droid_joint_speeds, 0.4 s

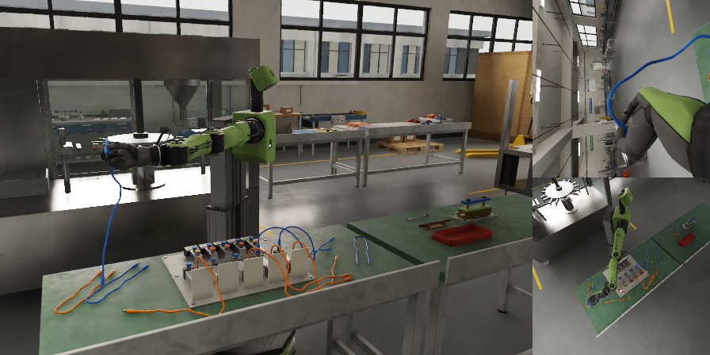R joints 0 91 14 -54 -143, 12 -970 1407, -14 -91 38, -88 -6 -48, 0, tips 18 36 106, 19 56 107, 7 45 62, -10 43 56. Torso joints 818. Base. Camera 930 -1899 1629, -39 89 -24, 92 40 1

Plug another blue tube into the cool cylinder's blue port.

[-0.09, -0.02, -0.03, 0.06, 0.03, 1.00, 0.000, 0.000, 0.000, 0.000, 0.000, 0.000, 0.000, 0.000, 0.000, 0.000, 0.000, 0.000, 0.000, 0.000, 0.000, 0.000]
